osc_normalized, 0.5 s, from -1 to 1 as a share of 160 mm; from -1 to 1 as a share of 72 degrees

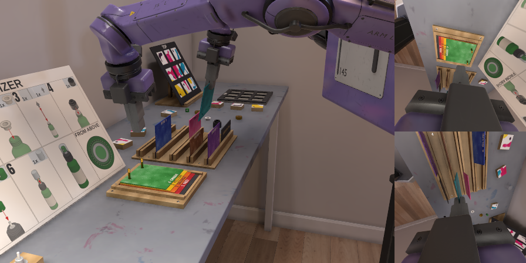R 393 -330 1051, 15 -19 -97, 88 -42 21, 1. L 593 -35 1029, -13 -27 -96, 91 -42 0, 0. Base. Camera 554 752 1273, -11 -94 -32, -99 11 -1

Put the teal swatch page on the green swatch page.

[0.189, 0.453, -0.035, -0.196, -0.181, -0.047, 1.00, 0.000, 0.000, 0.000, 0.000, 0.000, 0.000, 1.00, 0.000, 0.000, 0.000]
